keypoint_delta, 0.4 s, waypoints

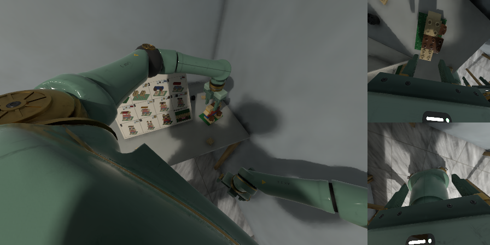R 223 679 85, 0 100 0, 76 0 -64, 110. L 150 494 467, 0 100 0, 59 0 -81, 51. Base. Head 40 54. Camera 1388, 0 81 58, 100 0 0

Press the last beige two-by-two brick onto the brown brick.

R500500500 L499506417502499500497499497 E500500
